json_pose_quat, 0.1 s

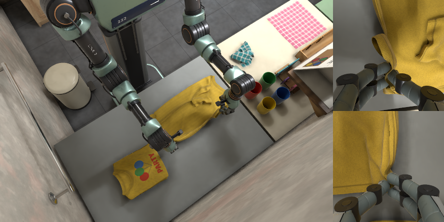R 524 -123 60, 0 25 -97, 100 0 0, 0, tips 0 -7 147, 12 6 148, -12 6 147. L 528 175 94, -2 -11 -99, -98 19 0, 0, tips 0 7 146, 12 -6 147, -12 -6 147. Base. Camera 704 -281 1197, -27 19 -94, 56 83 1
{"right": {"position": [0.524, -0.123, 0.060], "rotation": [0.087, -0.702, -0.701, -0.087], "gripper": 0.000, "thumb": [0.000, -0.007, 0.147], "index": [0.012, 0.006, 0.148], "middle": [-0.012, 0.006, 0.147]}, "left": {"position": [0.528, 0.175, 0.094], "rotation": [0.044, 0.634, -0.771, 0.038], "gripper": 0.000, "thumb": [0.000, 0.007, 0.146], "index": [0.012, -0.006, 0.147], "middle": [-0.012, -0.006, 0.147]}, "base": [0.000, 0.000, 0.000]}

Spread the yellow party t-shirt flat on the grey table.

{"right": {"position": [0.517, -0.123, 0.061], "rotation": [0.094, -0.701, -0.700, -0.094], "thumb": [0.000, 0.001, 0.144], "index": [0.012, -0.002, 0.145], "middle": [-0.012, 0.001, 0.145]}, "left": {"position": [0.505, 0.174, 0.094], "rotation": [0.054, 0.664, -0.744, 0.052], "thumb": [0.000, -0.004, 0.141], "index": [0.012, 0.003, 0.143], "middle": [-0.012, 0.003, 0.143]}}
